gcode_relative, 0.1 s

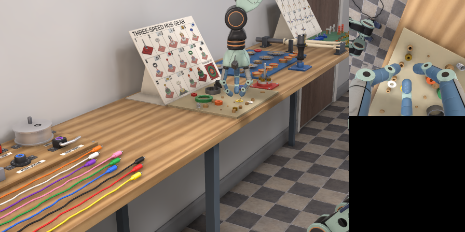R 371 236 74, 0 -1 -100, 100 9 0, 26, tips 0 -21 147, 18 10 147, -18 10 147. Base. Camera -612 1503 551, 67 -66 -33, -71 -70 -4

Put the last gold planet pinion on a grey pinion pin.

G91 G1 X-0.4 Y2.5 Z-2.8 A0.0 B0.0 C0.0 S25.8
